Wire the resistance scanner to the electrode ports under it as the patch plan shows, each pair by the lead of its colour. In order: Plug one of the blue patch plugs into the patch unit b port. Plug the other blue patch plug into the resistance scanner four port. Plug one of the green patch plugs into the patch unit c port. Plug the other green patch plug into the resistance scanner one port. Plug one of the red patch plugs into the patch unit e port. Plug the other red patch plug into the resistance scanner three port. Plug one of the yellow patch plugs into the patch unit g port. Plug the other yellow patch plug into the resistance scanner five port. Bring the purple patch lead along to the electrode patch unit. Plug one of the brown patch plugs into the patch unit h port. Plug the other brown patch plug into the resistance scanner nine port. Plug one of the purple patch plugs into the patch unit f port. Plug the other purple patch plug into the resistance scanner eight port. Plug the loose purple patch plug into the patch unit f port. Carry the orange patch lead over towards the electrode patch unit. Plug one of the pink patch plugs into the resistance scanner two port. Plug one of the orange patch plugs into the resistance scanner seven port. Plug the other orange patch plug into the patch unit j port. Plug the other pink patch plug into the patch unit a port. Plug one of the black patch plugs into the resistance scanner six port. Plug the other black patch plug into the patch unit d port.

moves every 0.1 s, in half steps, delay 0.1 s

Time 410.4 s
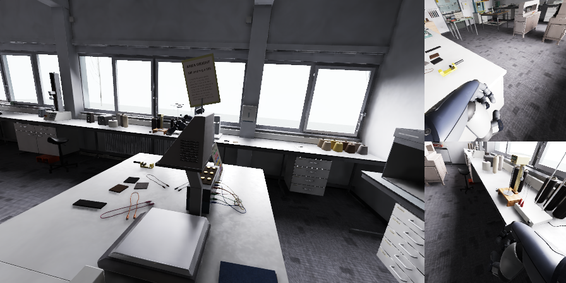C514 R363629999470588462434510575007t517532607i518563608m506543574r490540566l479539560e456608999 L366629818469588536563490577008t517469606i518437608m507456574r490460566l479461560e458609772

B543502556
B548503563
L498502496 B552503567
R497502495 L499502496 B555503570
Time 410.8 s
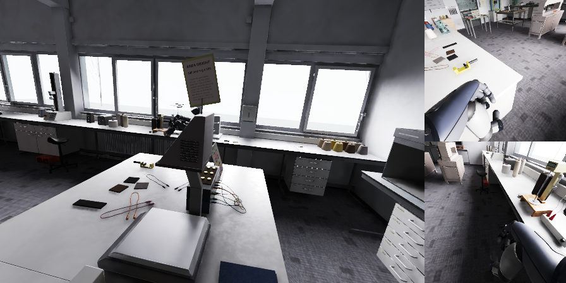C514 R329629975477588457422510562007t517532607i518563608m506543574r490540566l479539560e415608999 L365629798463588530548490587008t517469606i518437608m507456574r490460566l479461560e463609769

B558504574
B561504579
B563505580
B563505582
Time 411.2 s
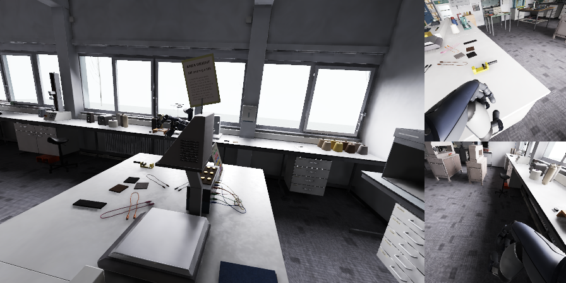C514 R293629936488588453410510543007t517532607i518563608m506543574r490540566l479539560e362608999 L368629771457588521527490596008t517469606i518437608m507456574r490460566l479461560e470609766

B564505582
B564505581
B563505581
R501498498 B562505580
